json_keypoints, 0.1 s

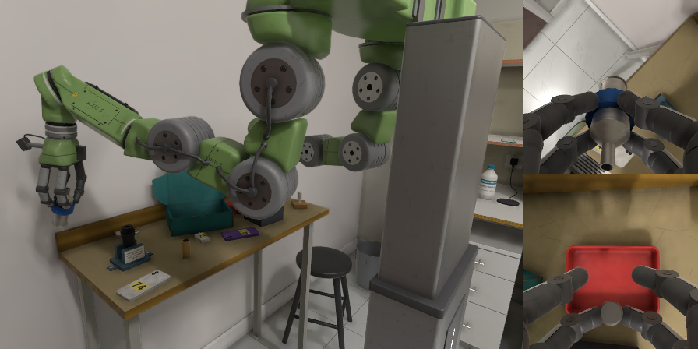R 672 -304 104, 34 0 -94, 0 -100 -1, 35, tips 18 -26 146, 18 25 147, -18 14 144, -18 -13 144. L 571 386 236, 14 5 -99, 68 -73 5, 14, tips 21 12 144, 18 -18 146, -18 -18 146, -18 17 146. Base. Camera -245 622 492, 64 -73 -25, -75 -66 2
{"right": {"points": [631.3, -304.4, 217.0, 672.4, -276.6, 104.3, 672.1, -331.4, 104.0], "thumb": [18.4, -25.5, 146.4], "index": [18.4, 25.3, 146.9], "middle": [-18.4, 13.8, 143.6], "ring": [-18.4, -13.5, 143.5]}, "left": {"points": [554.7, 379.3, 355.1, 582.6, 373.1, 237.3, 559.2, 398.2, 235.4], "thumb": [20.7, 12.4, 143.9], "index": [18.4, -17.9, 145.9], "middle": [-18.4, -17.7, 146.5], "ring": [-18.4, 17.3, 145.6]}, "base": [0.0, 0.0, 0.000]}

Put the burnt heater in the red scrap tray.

{"right": {"points": [638.5, -303.8, 198.2, 676.7, -276.5, 84.4, 676.4, -331.3, 84.4], "thumb": [18.4, -25.6, 146.3], "index": [18.4, 25.4, 146.9], "middle": [-18.4, -3.4, 135.3], "ring": [-18.4, 3.8, 135.2]}, "left": {"points": [554.6, 379.4, 355.4, 577.8, 378.2, 237.3, 563.8, 393.1, 236.2], "thumb": [17.7, -16.1, 126.2], "index": [18.4, 28.2, 113.9], "middle": [-18.4, 26.4, 115.3], "ring": [-18.4, -26.6, 115.6]}, "base": [0.1, 0.1, 0.000]}
